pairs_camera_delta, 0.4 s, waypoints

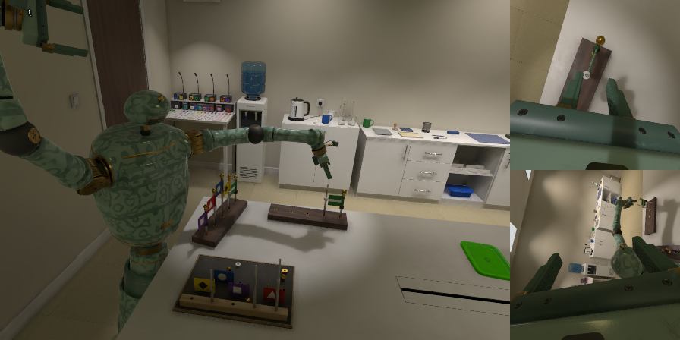R -450 -358 796, 75 -3 66, 16 98 -14, 110. L 362 23 1529, 39 85 35, -2 39 -92, 37. Base. Camera 901, 3 -92 -40

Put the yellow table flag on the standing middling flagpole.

R: position x=+0 y=+0 z=+0 | L: position x=-28 y=-60 z=-73 rotation rx=+0.0 ry=+0.0 rz=+0.1 | base forward=+0 left=+0 turn_left=+0.0
